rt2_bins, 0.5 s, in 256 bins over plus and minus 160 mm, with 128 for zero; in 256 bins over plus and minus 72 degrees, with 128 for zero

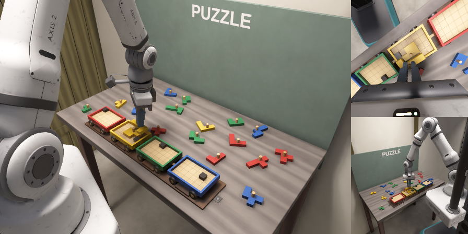R 379 246 82, -12 3 -99, 26 97 0, 8. Base. Camera 115 -399 589, 43 69 -58, 84 -55 -3

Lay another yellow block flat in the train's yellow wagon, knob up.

0 128 128 118 128 128 128 255 128 128 128
